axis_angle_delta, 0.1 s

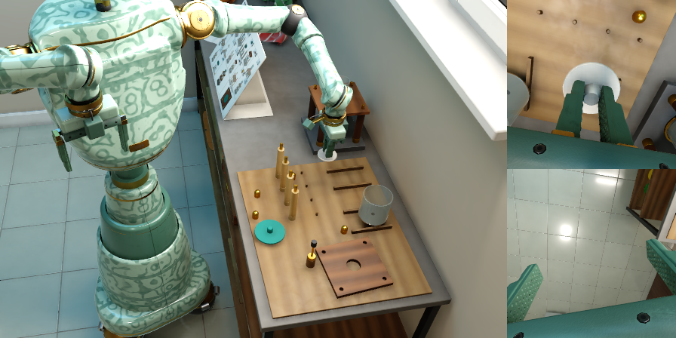R 430 -180 540, 1 0 -100, 0 100 0, 110. L 367 518 178, 1 0 -100, -95 33 -1, 17. Base. Camera 1282 -358 1314, -59 39 -70, 53 85 3

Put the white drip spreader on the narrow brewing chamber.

right position: 0.0 0.0 0.0
left position: -3.6 3.5 2.9; rotation: -0.05 0.05 1.00 7.5; gripper: 0.8
